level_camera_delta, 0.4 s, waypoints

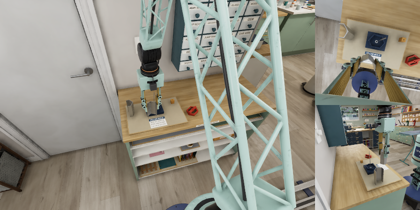R -36 634 601, 0 100 0, 95 0 30, 57. Camera 793, 0 72 69, 100 0 0

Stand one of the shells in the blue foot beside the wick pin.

R488480533501441500491
